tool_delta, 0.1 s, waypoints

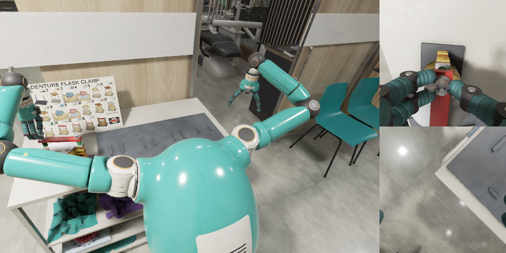R 319 548 908, 0 100 0, -95 0 31, 126, tips 0 -75 146, 12 74 147, -12 74 147. L -585 605 671, 0 100 0, -17 0 99, 13, tips 0 15 145, 12 -15 146, -12 -15 146. Base. Camera 810, 5 61 79, 100 -8 0

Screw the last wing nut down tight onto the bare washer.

R500500500500501498500 L500503501500500562503t500501500i500500500m500499500
